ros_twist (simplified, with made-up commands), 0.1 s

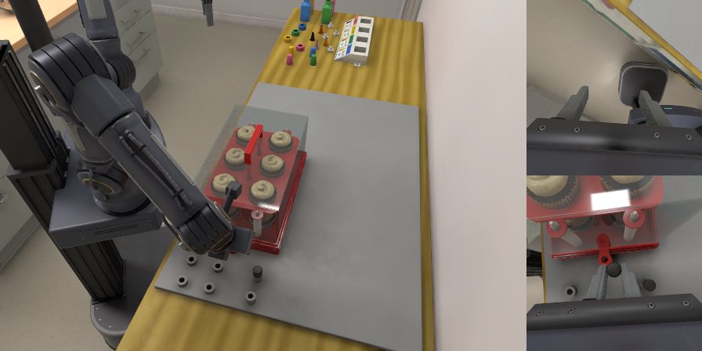R 309 -425 99, 26 42 -87, 85 -52 0, 20. L 382 333 264, 0 0 -100, 0 -100 0, 75. Base. Camera 252 -899 800, 17 67 -72, 97 -25 0

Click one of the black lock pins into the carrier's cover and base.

right_twist: {linear: {x: -0.005, y: 0.066, z: -0.013}, angular: {x: -0.01, y: 0.00, z: 0.06}}
right_gripper: {position: 0.000}
left_twist: {linear: {x: 0.000, y: 0.000, z: 0.000}, angular: {x: 0.00, y: 0.00, z: 0.00}}
left_gripper: {position: 0.075}
cmd_vel: {linear: {x: 0.000, y: 0.000}, angular: {z: 0.00}}
